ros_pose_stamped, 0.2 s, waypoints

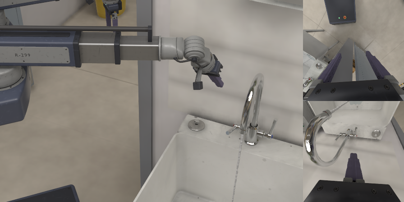R 726 -341 625, 53 21 -82, -60 77 -19, 0. L 509 170 583, 0 0 -100, 0 100 0, 80. Camera 41 -1521 1631, 27 73 -63, 94 -35 0
right_pose: {position: {x: 0.7257, y: -0.3411, z: 0.6245}, orientation: {x: -0.335, y: 0.894, z: 0.006, w: 0.297}}
right_gripper: {position: 0.0000}
left_pose: {position: {x: 0.5090, y: 0.1697, z: 0.5826}, orientation: {x: 0.000, y: -1.000, z: 0.000, w: 0.000}}
left_gripper: {position: 0.0800}

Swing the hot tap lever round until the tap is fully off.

right_pose: {position: {x: 0.7258, y: -0.3404, z: 0.6102}, orientation: {x: -0.336, y: 0.894, z: 0.006, w: 0.297}}
left_pose: {position: {x: 0.5089, y: 0.1694, z: 0.5685}, orientation: {x: 0.000, y: -1.000, z: 0.000, w: 0.000}}
